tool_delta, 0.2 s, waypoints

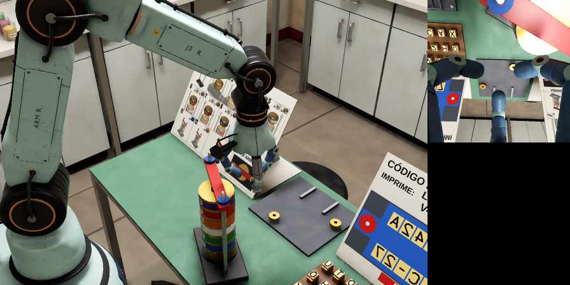R 54 660 765, 0 100 -1, -17 1 99, 38, tips 0 -27 133, 23 14 133, -23 13 133. Base. Camera 922, -2 59 81, 100 4 0

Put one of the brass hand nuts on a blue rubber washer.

R449548565499499470501t500500500i500500500m499500500 B500500500
